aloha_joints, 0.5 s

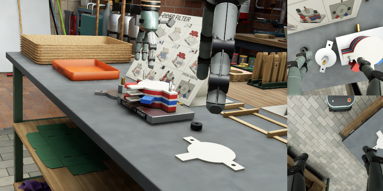R joints 43 -17 72 -13 -115 -84, 599 -108 230, 0 0 -100, 0 100 0, 126, tips 0 -75 146, 12 74 147, -12 74 147. L joints 6 55 81 55 -90 106, 431 567 132, 0 0 -100, 39 -92 0, 108, tips 0 63 146, 12 -63 147, -12 -62 147. Torso joints 813. Base. Camera 572 -516 317, -12 96 -27, 99 15 9
[0.098, 0.962, 1.413, 0.955, -1.572, 1.846, 0.86, 0.000, 0.063, 0.146, 0.012, -0.063, 0.147, -0.012, -0.062, 0.147, 0.749, -0.290, 1.250, -0.234, -2.009, -1.471, 1.00, 0.000, -0.075, 0.146, 0.012, 0.074, 0.147, -0.012, 0.074, 0.147, 0.813, 0.000, 0.000, 0.000]

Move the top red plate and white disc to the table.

[0.258, 0.691, 1.489, 0.678, -1.763, 1.494, 0.92, 0.000, 0.067, 0.145, 0.012, -0.066, 0.147, -0.012, -0.066, 0.147, 0.747, -0.292, 1.254, -0.237, -2.012, -1.471, 1.00, 0.000, -0.075, 0.146, 0.012, 0.074, 0.147, -0.012, 0.074, 0.147, 0.813, 0.000, 0.000, 0.000]
